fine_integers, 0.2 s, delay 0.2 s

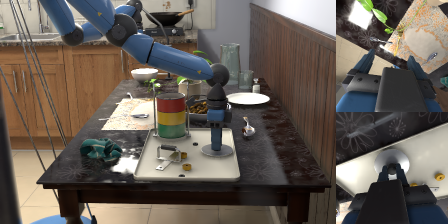R 576 -401 31, 0 -1 -100, -54 -84 1, 25. L 515 343 210, 0 0 -100, 0 -100 0, 94. Base. Camera 45 -1526 525, 30 91 -29, 95 -32 -3
57634,-40068,3118,30096,-8778,-48,2491,51509,34326,21042,-31416,-1,5,9400,0,0,0

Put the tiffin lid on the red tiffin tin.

57593,-40125,3706,30098,-8777,-39,0,51552,34316,21604,-31416,0,3,9400,13,2,-1
